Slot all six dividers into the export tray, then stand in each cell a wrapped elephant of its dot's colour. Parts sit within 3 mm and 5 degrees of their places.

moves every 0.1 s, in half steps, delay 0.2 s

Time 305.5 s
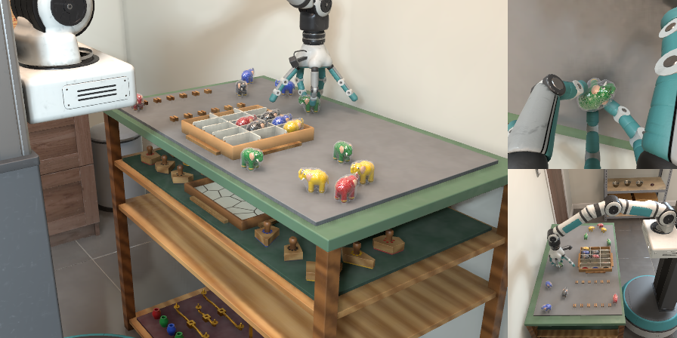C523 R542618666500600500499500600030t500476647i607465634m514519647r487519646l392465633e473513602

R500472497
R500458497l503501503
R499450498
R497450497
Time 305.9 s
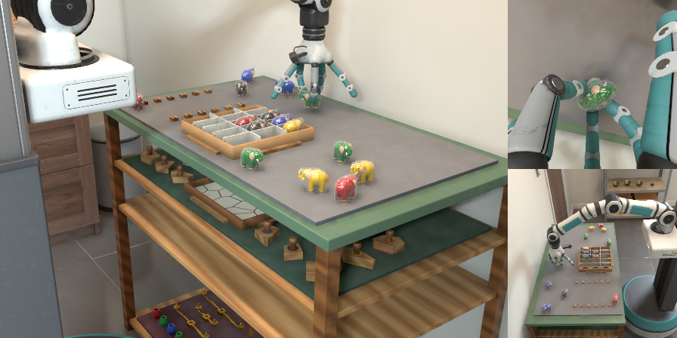C523 R542614666500600500499500600030t500476647i604466637m513519647r487519647l393465634e473512602

R500456497i501500499r500497499l499500499
R500468497
R500482497
Ri499500500l497499497
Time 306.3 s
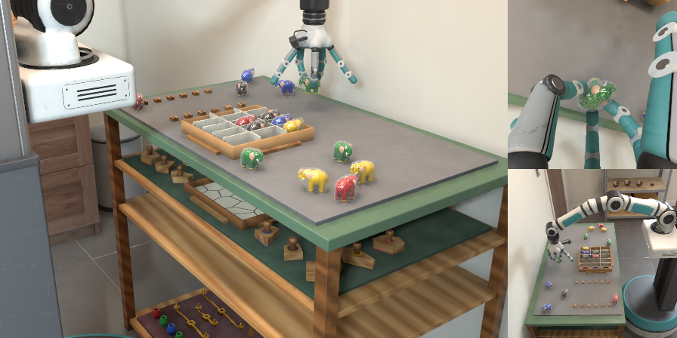C523 R541605666500600500499500600030t500476647i604466637m513519647r486518647l395466636e472506601

hold
hold
R485498486500528500500
R472498474500558500500
R462494466502578499500m500497500r501498499
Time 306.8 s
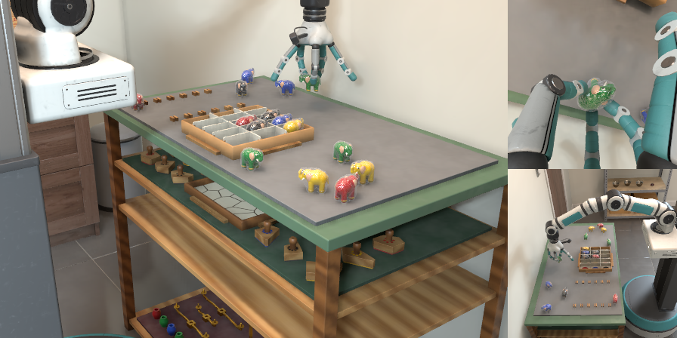C523 R541604666500600500502500600030t500476647i603466637m513519647r486518647l397467638e471505600

R457496463500590500500
R454496460500594500500
R454498460500596500500
R454496460501596502500
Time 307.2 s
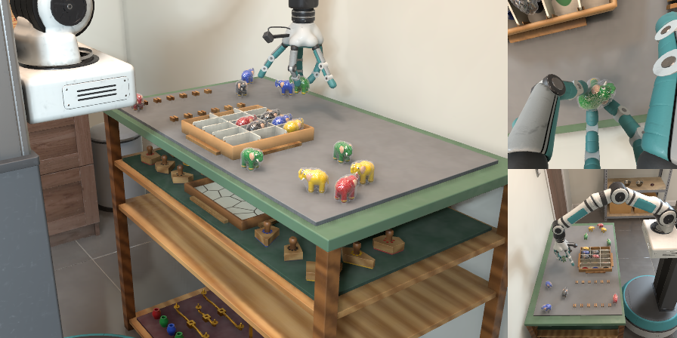C523 R533603659500600500559500581030t500476647i603466636m514519647r486518647l397467638e467494597

R454496460501596502500
R457496460500596500500
R457496460500596500500
R454496460501596502500
